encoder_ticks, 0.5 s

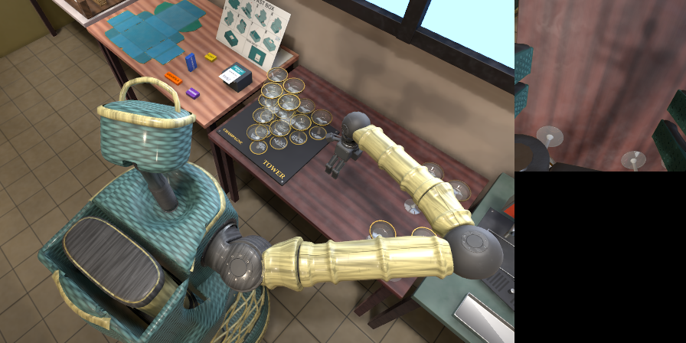R joints 123 58 57 124 103 77 -20, 605 -257 217, 0 1 -100, 98 -19 0, 112. Torso joints 569. Base. Camera -116 -419 1279, 42 33 -85, 57 -82 -3
3453,2705,2692,3454,3215,2919,1825,112,569,0,0,2048

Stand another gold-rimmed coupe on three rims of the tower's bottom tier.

3490,2890,2638,3501,3144,2983,1602,112,568,0,0,2048
